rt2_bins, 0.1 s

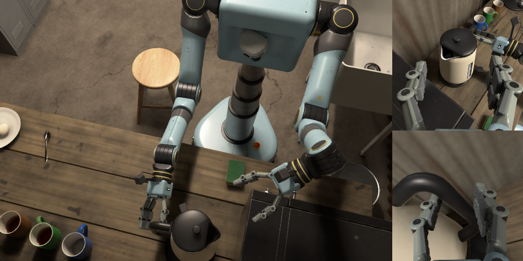R 792 -200 1035, 98 8 -16, -2 -84 -54, 48. L 698 48 1227, 51 -69 -52, -80 -60 1, 84. Camera 952 -24 2104, -43 -11 -90, -24 97 0

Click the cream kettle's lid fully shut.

0 131 126 119 128 128 127 152 122 141 129 131 130 130 0
